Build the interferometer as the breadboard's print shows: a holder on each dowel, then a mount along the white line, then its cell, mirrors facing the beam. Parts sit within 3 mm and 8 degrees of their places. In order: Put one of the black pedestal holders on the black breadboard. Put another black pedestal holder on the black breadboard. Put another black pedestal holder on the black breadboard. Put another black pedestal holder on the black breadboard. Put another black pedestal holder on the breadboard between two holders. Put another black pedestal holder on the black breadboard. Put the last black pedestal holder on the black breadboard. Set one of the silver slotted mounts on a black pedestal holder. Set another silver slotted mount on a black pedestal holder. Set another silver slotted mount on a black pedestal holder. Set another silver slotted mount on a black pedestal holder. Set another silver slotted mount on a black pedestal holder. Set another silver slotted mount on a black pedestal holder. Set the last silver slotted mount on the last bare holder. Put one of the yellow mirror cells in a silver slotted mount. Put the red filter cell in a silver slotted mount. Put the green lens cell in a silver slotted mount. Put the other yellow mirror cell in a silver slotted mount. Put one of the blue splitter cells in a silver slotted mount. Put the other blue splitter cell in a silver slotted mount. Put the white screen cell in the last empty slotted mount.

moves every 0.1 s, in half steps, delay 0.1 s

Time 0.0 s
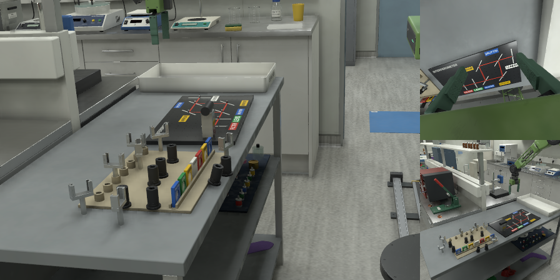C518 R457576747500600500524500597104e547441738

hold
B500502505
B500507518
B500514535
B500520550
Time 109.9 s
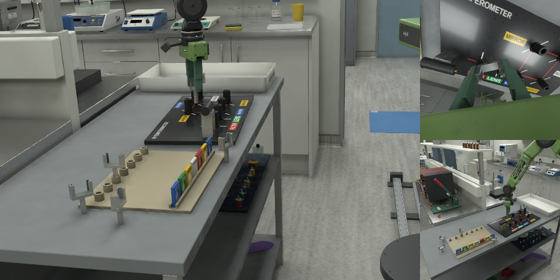C518 R484604684499600500460500592047e547443694

R544498603500490498500
R542500603502490500500
R544500603502490500500
R544500603500490500500
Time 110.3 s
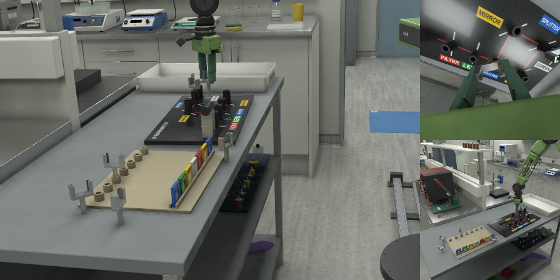C518 R495604709499600500452500588047e549438710

R541502601500490500500
R539502595500492500500
R535502584500492500500
R531504570502492500500
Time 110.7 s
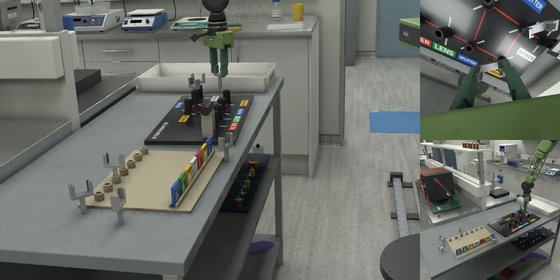C518 R504604730499600499446500584047e551435726

R522506551
R513508534500498500500
R509506517500498498500
hold
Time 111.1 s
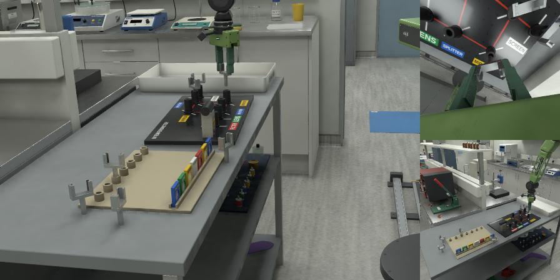C518 R509606741499600500444500583047e552435735

hold
R498510498
R498520500
R498522500
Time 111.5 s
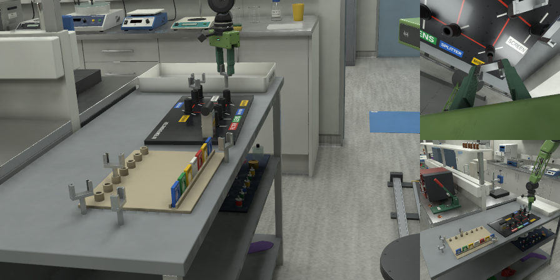C518 R509606741500600500443500582047e552436735

R500518500
R500520498
R500524498
R500524500
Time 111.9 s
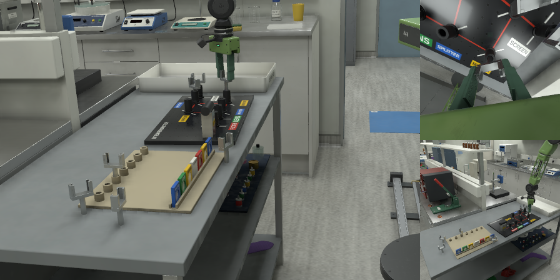C518 R509612740500600500443500582047e549440735

R500522500
R500520500
R500514500
R500506500
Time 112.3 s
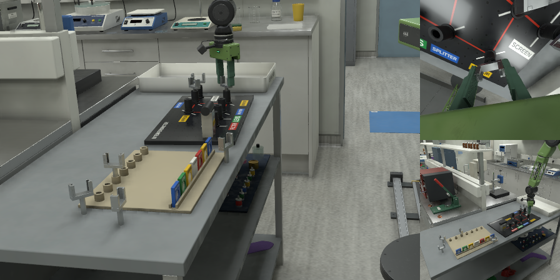C518 R509617741500600500443500582047e546444736

hold
hold
R500502500500500500515
hold
hold
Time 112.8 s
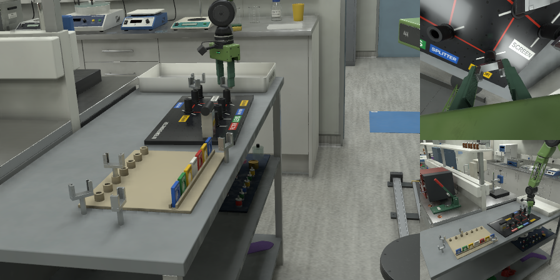C518 R509617741500600500443500582047e546444736

R500502500
hold
hold
hold
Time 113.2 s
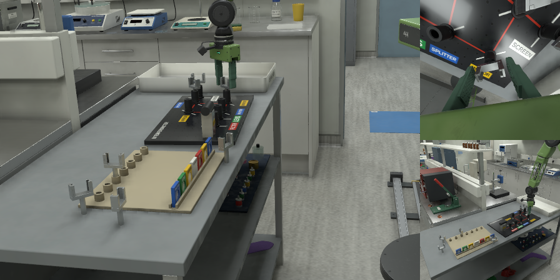C518 R509617741500600500443500582062e546444736

R500484500
R500466500
R500452500
R500450500
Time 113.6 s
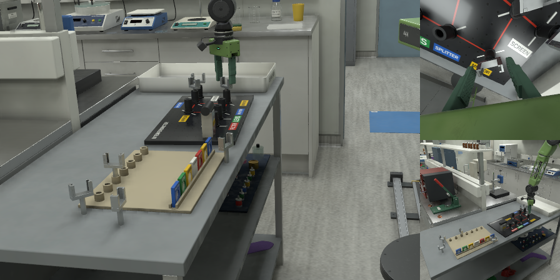C518 R509612741500600500443500582062e548441736

R500454500
R502464500
R500480500
hold
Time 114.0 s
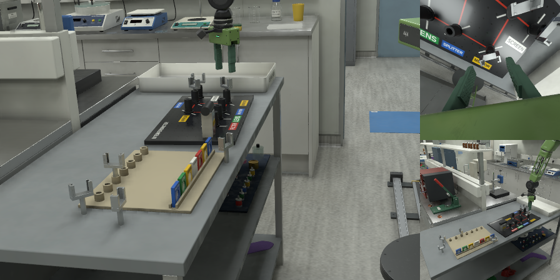C518 R509604741500600500443500582062e553434735

hold
hold
B500501501
B502506509
B507516524
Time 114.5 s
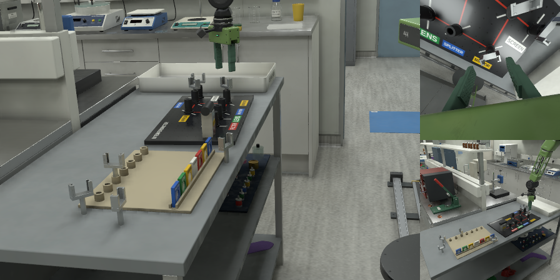C518 R509603740500600500443500582062e554433735

B511528541
B515537554
B519542563
B522544567
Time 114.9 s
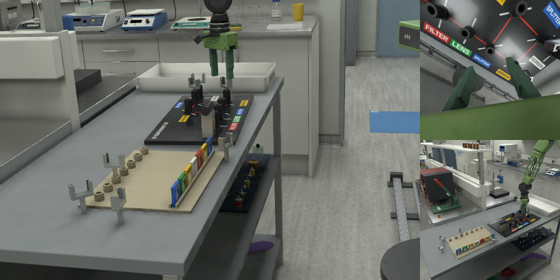C518 R505603707500600500434500575062e550433707

B525542566
B524537561
B521530551
B517521537
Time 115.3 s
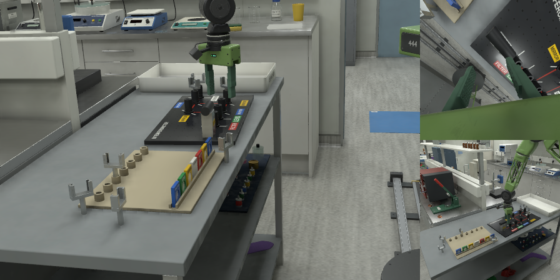C518 R504603648500600500421500561062e548433657

B510511521
hold
hold
hold
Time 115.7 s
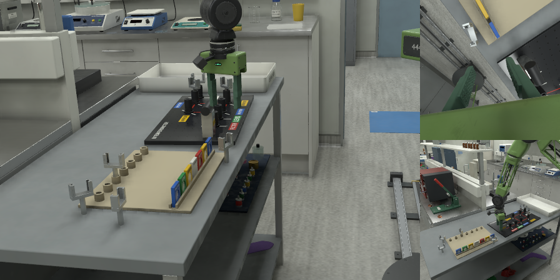C518 R505603626500600500416500555062e549433638

hold
hold
hold
R489500483500506500500
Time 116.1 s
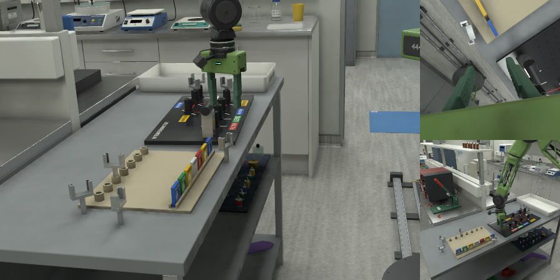C518 R505603628500600500416500555062e549433639

R479500465500512500500
R470500446500516500500
R462500433500522500500
R454500420500526500500
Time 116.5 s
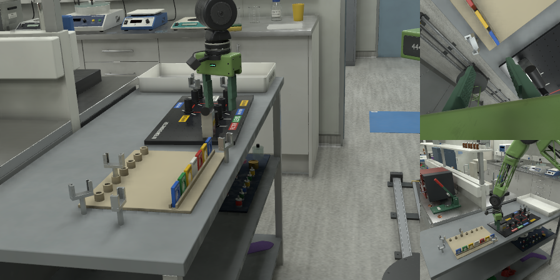C518 R501603621500600500421500561062e549435635

R449500413500528500500
R448500409500530500500
R446502407500530502500
R444500407498530502500
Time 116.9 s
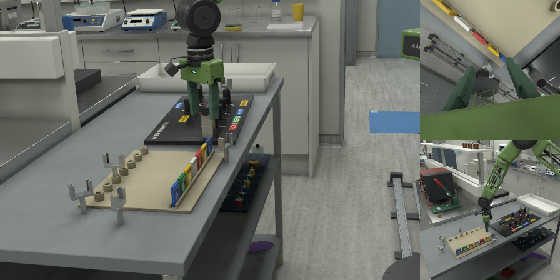C518 R490603602501600500436500577062e547442624

R446500407498530500500
R446500407500532500500
R448502407500532500500
R448500407498530502500
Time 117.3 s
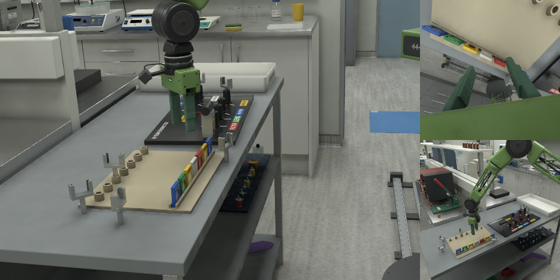C518 R478603582501600500456500590062e545451612

R446500409498530502500
R446500409500530502500
R446502407500530500500
R446504407498530500500
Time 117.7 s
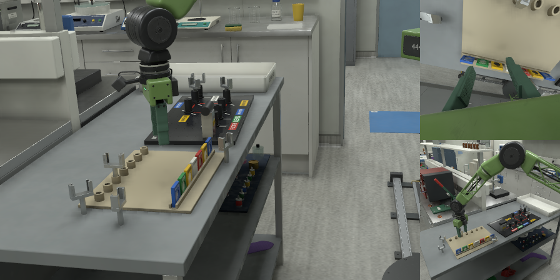C518 R468603564500600500475500597062e543463602

R446508409498530502500
R448512411500530502500
R451516414500528500500
R459524427498524500500
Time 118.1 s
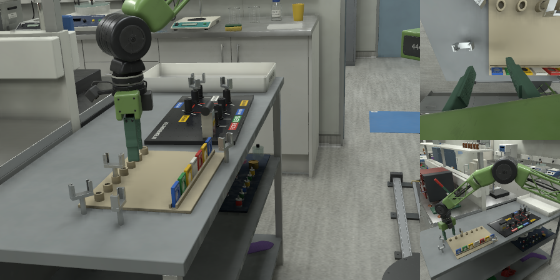C518 R454604542500600501501499600062e539481591

R468530446498520502500
R479530467498514502500
R487528482500510502500
R495518493
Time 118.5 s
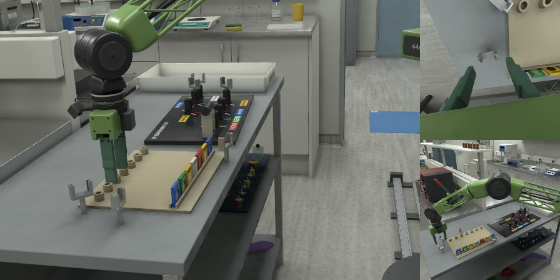C518 R447610529500600500516500599062e537500585

R500506498498502500500
hold
R500500502500500500500
R500504500
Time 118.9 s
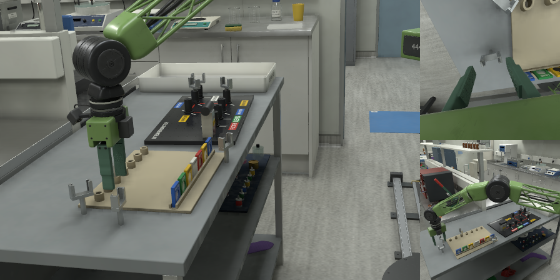C518 R446612529500600500519500598062e536502585

R500518502
R501534504
R502546502
R502546500
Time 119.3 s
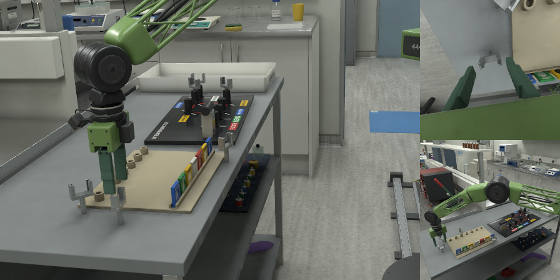C518 R446616529500600500519500598062e536505584

R500538500
R500528500
R500514500
hold
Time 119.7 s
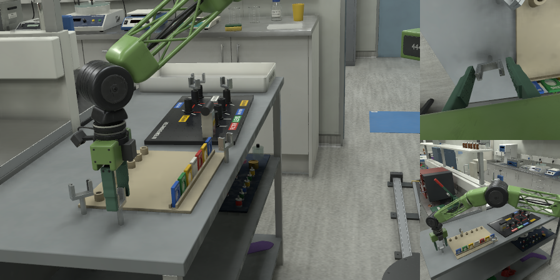C518 R447625529500600500519500598062e535510584

hold
R500500500500500500477
hold
hold
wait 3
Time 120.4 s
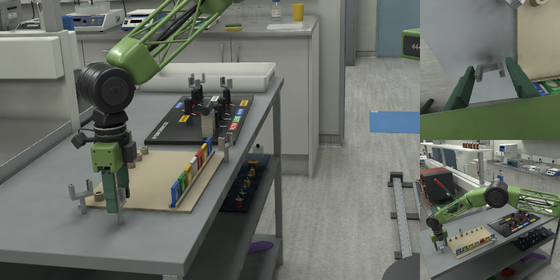C518 R447625529500600500519500598058e535510584

hold
hold
hold
hold
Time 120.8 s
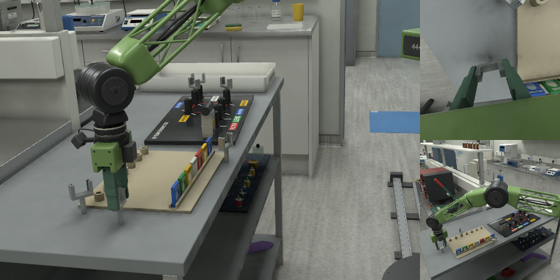C518 R447625529500600500519500598047e535510584

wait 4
R500498502
hold
hold
hold
R500482500
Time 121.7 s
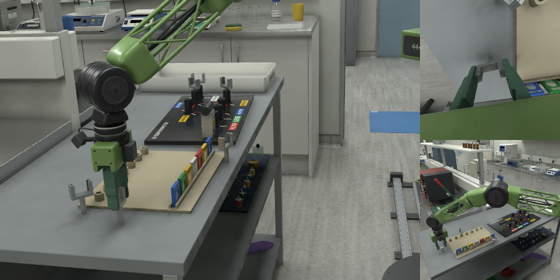C518 R447625529500600500519500598047e535510584

R500462500
R500442500
R500434500
R500428500
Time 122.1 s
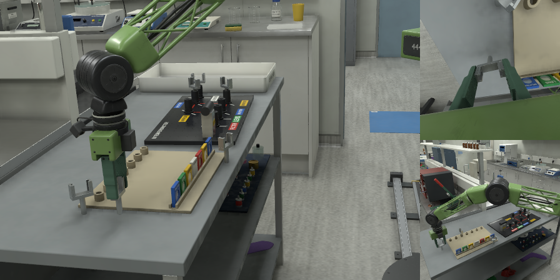C518 R447617529500600500519500598047e536505584

R502428502
R500442500
R500456500
R500478500
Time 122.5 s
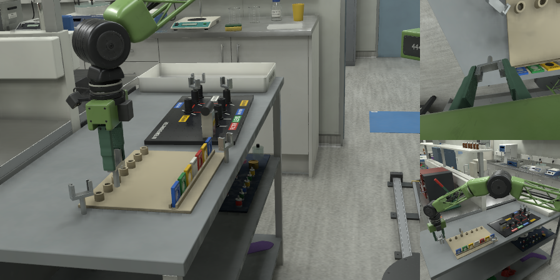C518 R447604529500600500519500598047e538495586

R500492500
hold
hold
B499500499
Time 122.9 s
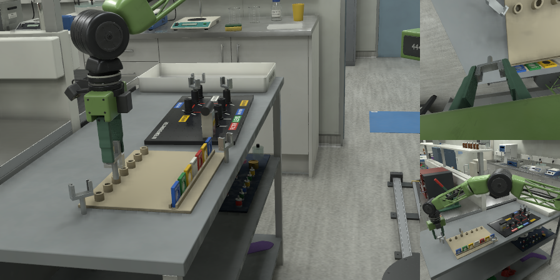C518 R447600529500600500519500598047e538494586

B497497491
B493493475
R499500504 B489488458
B486483445
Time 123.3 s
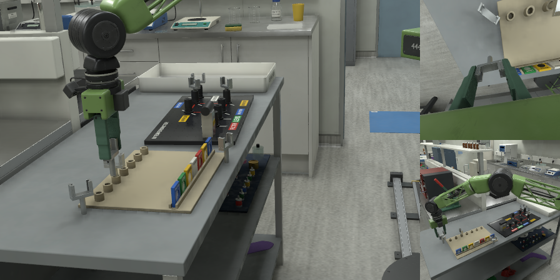C518 R443600539500600501522499597047e536494592

B484480437
B484479434
B486479436
B489481443
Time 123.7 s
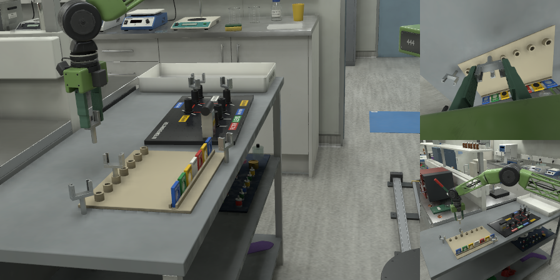C518 R423600598500600500540500592047e524494633

B492485456
B496490472
B499496488
hold
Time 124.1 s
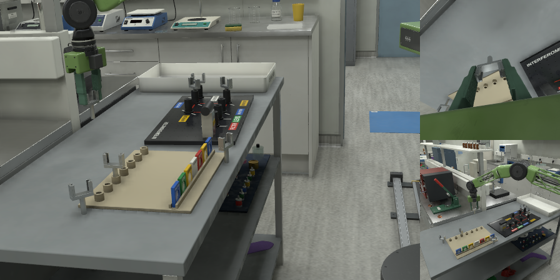C518 R415600644500600499552500585047e520494665

hold
hold
hold
hold
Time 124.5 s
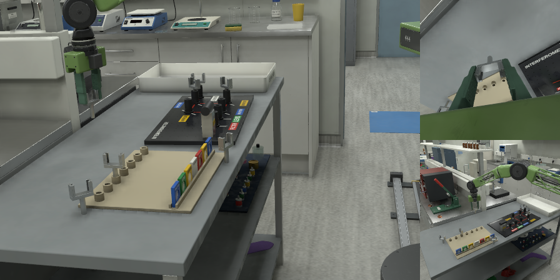C518 R414600644500600500552500585047e520494665

hold
R513500516500494500500
R527500534500486500500
R542496550500478500500
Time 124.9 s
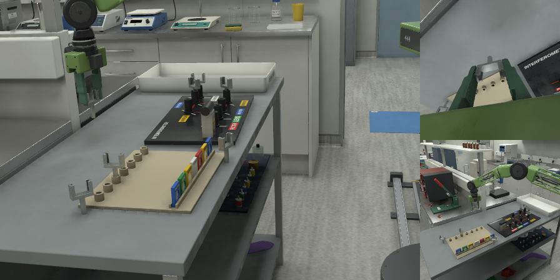C518 R415600646500600500551500586047e520492666

R552498561500472500500
R562500574500468500500
R569498581500466498500
R569498585500464498500
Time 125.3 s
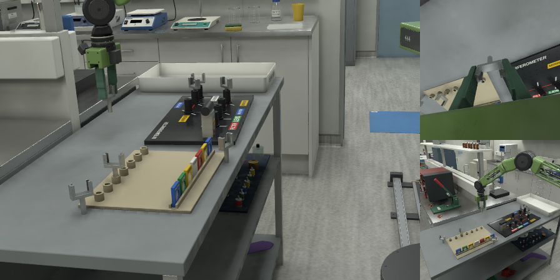C518 R426600659499600500532500595047e524476674

R570498587500462500500
R572498586502462500500
R571500584502464498500
R571500584500464498500
